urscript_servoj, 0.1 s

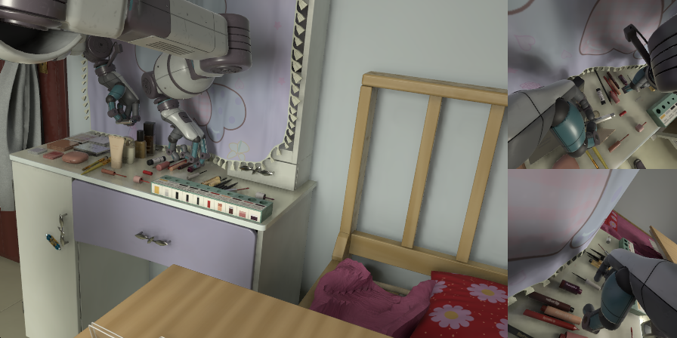R joints 100 7 -107 70 -107 98 -21, 747 26 39, 0 10 -99, -3 -99 -10, 35, tips 23 19 142, 23 94 140, 9 54 93. L joints 93 54 -86 86 101 -63 30, 706 250 126, -56 -38 -74, -83 18 53, 0, tips 25 -44 134, 29 -69 136, 9 -56 79. Torso joints 486. Base. Camera -440 -879 551, 82 46 -33, 51 -86 8
servoj([1.7525, 0.1284, -1.8629, 1.2201, -1.8665, 1.7088, -0.3751]) # right
rq_move(181) # right
set_thumb([0.023, 0.019, 0.142]) # right
set_index([0.023, 0.094, 0.140]) # right
set_middle([0.009, 0.054, 0.093]) # right
servoj([1.6276, 0.9441, -1.5056, 1.5028, 1.7563, -1.0954, 0.5257]) # left
rq_move(255) # left
set_thumb([0.025, -0.044, 0.134]) # left
set_index([0.029, -0.069, 0.136]) # left
set_middle([0.009, -0.056, 0.079]) # left
set_torso([0.486])
set_base([0.000, 0.000, 0.0000])

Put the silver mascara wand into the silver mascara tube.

servoj([1.7535, 0.1296, -1.8733, 1.2243, -1.8673, 1.7260, -0.3645]) # right
rq_move(209) # right
set_thumb([0.024, 0.030, 0.133]) # right
set_index([0.025, 0.085, 0.135]) # right
set_thumb([0.026, -0.054, 0.129]) # left
set_index([0.030, -0.058, 0.129]) # left
set_base([0.000, 0.000, -0.0001])
